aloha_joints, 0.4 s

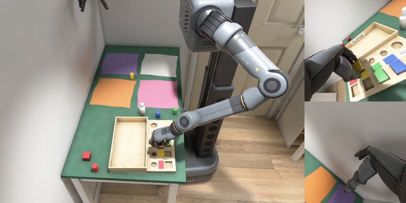R joints 62 67 -31 108 -114 91 -135, 552 -159 527, 0 0 -100, 100 0 0, 96, tips 17 -13 122, 29 106 123, 6 107 125, -18 107 121. L joints -52 58 -12 117 -8 -15 55, 276 385 99, 3 0 -100, -100 8 -3, 30, tips 17 -23 123, 26 -70 125, 6 -69 125, -13 -42 58. Torso joints 847. Base. Camera 378 1017 1051, -7 -69 -72, -100 10 0
[-0.916, 1.019, -0.216, 2.046, -0.143, -0.255, 0.955, 0.31, 0.017, -0.023, 0.123, 0.026, -0.070, 0.125, 0.006, -0.069, 0.125, -0.013, -0.042, 0.058, 1.076, 1.173, -0.545, 1.881, -1.986, 1.593, -2.348, 1.00, 0.017, -0.013, 0.122, 0.029, 0.106, 0.123, 0.006, 0.107, 0.125, -0.018, 0.107, 0.121, 0.847, 0.000, 0.000, 0.000]

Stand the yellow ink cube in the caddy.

[-0.940, 0.934, -0.226, 1.920, -0.187, -0.112, 0.882, 0.16, 0.017, -0.030, 0.122, 0.025, -0.067, 0.124, 0.006, -0.066, 0.123, -0.013, -0.041, 0.059, 1.076, 1.175, -0.544, 1.882, -1.986, 1.592, -2.348, 1.00, 0.017, -0.013, 0.122, 0.029, 0.106, 0.124, 0.006, 0.107, 0.125, -0.018, 0.107, 0.121, 0.847, 0.000, 0.000, 0.000]
